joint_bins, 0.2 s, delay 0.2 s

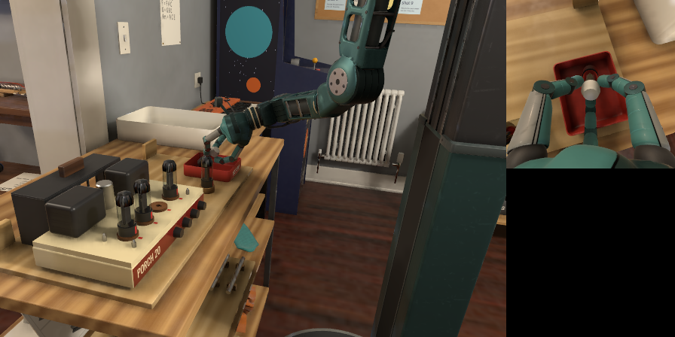R joints 50 -2 76 75 -64 43, 441 -205 874, 64 -22 -74, -63 -70 -34, 26, tips 0 -22 152, 19 11 153, -18 10 153. Torso joints 835. Base. Camera 162 743 1223, 16 -92 -37, -98 -19 5

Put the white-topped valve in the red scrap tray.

129 126 132 127 127 130 78 128 121 129 134 131 129 122 132 129 128 128 128 128
